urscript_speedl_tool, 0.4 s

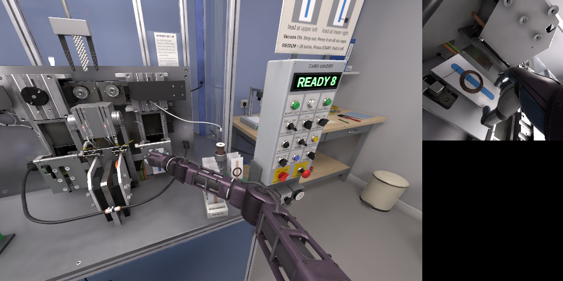R -237 333 561, -29 0 96, -96 -2 -29, 31, tips 12 10 94, 13 69 94, 6 38 52, -8 36 47, -18 35 43. Base. Head -20 26. Camera 496, 0 44 90, 100 0 0

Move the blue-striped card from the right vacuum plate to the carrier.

speedl(in_tool([-0.008, -0.002, -0.045, -0.09, 0.01, -0.02]), a=5)
rq_move(205)
set_thumb([0.000, 0.000, 0.000])
set_index([0.000, 0.000, 0.000])
set_middle([0.000, 0.000, 0.000])
set_ring([0.000, 0.000, 0.000])
set_little([0.000, 0.000, 0.000])
set_base([0.000, 0.000, 0.000])
set_head([0.00, 0.00])
